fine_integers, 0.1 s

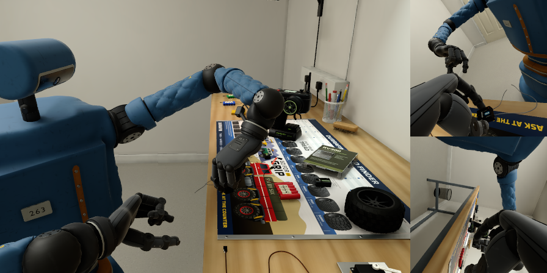R 522 115 963, 39 81 -44, -84 51 20, 28, tips 17 15 124, 26 77 125, 6 44 75, -13 41 67. L 508 301 966, -4 1 -100, 10 100 1, 7, tips 16 -29 123, 25 -61 124, 6 -45 63, -14 -43 57. Camera 907 -133 1333, -69 63 -37, 68 73 -3
52176,11506,96281,-9242,19206,8281,2847,1662,1541,12388,2628,7717,12528,560,4358,7482,-1313,4059,6707,50847,30056,96642,-1472,-30957,-177,711,1604,-2913,12297,2476,-6070,12380,560,-4477,6299,-1356,-4288,5668

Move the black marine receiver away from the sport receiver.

52178,11511,96276,-9243,19203,8289,2806,1708,1507,12369,2613,7643,12467,560,4361,7529,-1315,4059,6718,52205,28534,94781,-2724,-31279,50,0,1877,-4081,11969,2381,-4916,11978,560,-4479,6290,-1343,-4255,5661
